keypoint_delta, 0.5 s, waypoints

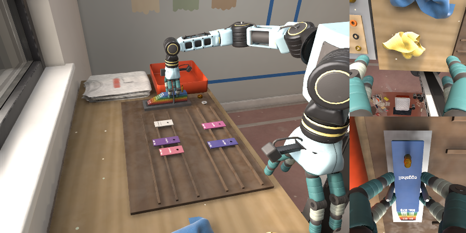R -17 561 1093, 0 100 0, 23 0 -97, 36, tips 19 -26 131, 19 26 131, -19 26 131, -19 -26 131. L 216 362 313, 0 100 0, -25 0 97, 112, tips 19 66 131, 19 -66 131, -19 -66 131, -19 66 131. Base. Camera 1434, -1 54 84, 100 1 0

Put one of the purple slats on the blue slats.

R499489500499500507503500492t500496500i500504500m500504500r500496500 L500500500500500500500500500 B500500500
